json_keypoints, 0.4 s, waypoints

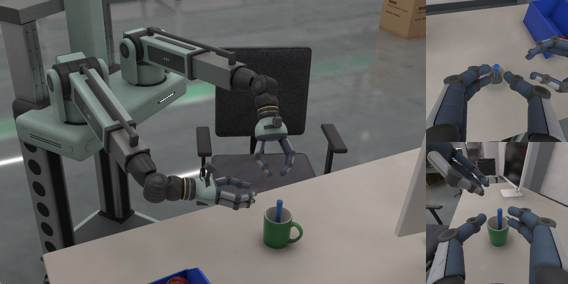R 668 -217 183, 75 64 -16, 65 -76 3, 36, tips 0 -27 145, 12 26 146, -12 26 146. L 709 -126 214, 46 -55 -70, -77 -64 0, 22, tips 0 20 145, 12 -19 147, -12 -19 146. Camera 1134 -1211 975, -43 75 -50, 86 51 1
{"right": {"points": [578.3, -293.5, 202.9, 649.8, -195.2, 182.6, 686.7, -237.9, 184.1], "thumb": [0.0, -27.2, 145.3], "index": [11.5, 26.3, 146.3], "middle": [-11.5, 26.3, 146.4]}, "left": {"points": [654.5, -60.1, 297.2, 693.0, -139.8, 213.5, 725.3, -113.2, 213.5], "thumb": [0.0, 20.0, 145.4], "index": [11.5, -19.1, 146.6], "middle": [-11.5, -18.8, 146.3]}}

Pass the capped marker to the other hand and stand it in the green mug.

{"done": true}
